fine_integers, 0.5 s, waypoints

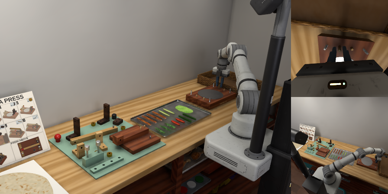R 571 -524 74, -1 1 -100, -98 -20 1, 21. Base. Camera -606 1355 890, 66 -64 -40, -69 -73 4
57072,-52388,7432,-24345,19800,216,2055,0,0,0

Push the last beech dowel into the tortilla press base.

57091,-52387,8892,-24344,19798,203,2054,5,4,-4
